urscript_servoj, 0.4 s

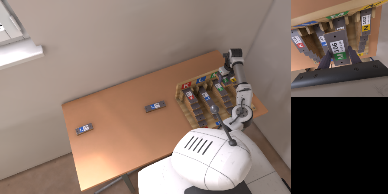R joints 81 106 -98 58 -72 92 -23, 649 -509 213, 0 0 -100, 1 -100 0, 51. Torso joints 687. Base. Camera 51 206 1322, 51 -16 -84, -37 -93 -5
servoj([1.4070, 1.8524, -1.7042, 1.0205, -1.2636, 1.6053, -0.4075])
rq_move(137)
set_torso([0.687])
set_base([0.000, 0.000, 0.0000])

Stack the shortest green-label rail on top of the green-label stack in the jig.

servoj([1.4066, 1.8528, -1.7043, 1.0209, -1.2640, 1.6052, -0.4067])
rq_move(160)
set_base([-0.003, -0.010, 0.0001])
